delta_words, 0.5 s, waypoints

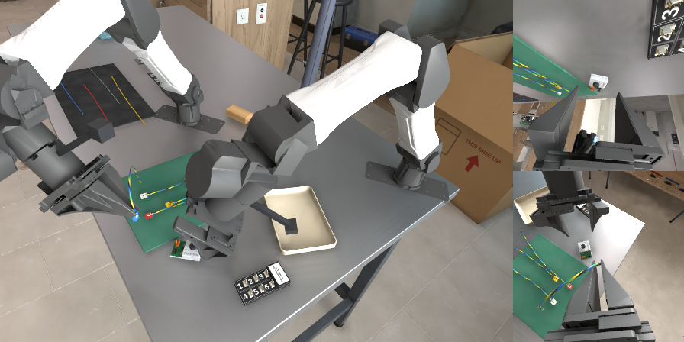R -161 400 324, 65 72 -26, -20 -17 -97, 9. L -39 484 332, -57 82 7, -10 1 -100, 64. Camera 533, 6 68 73, 100 -9 0

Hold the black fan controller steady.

R up 15 away 1 tipnear 2 cw 2 close 9 L right 88 up 30 near 21 tipaway 1 ccw 24 tipright 6
